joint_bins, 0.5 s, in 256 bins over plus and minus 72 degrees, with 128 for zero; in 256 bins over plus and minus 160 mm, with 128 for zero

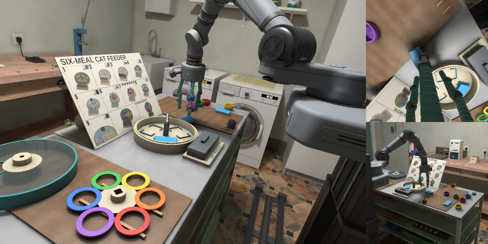R joints -20 53 47 103 -17 32 59, 528 -177 89, 0 -9 -100, -100 3 -1, 75. Torso joints 879. Base. Camera 211 685 409, 33 -86 -39, -90 -41 13

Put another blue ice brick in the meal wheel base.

137 123 137 118 123 128 117 149 128 128 128 128
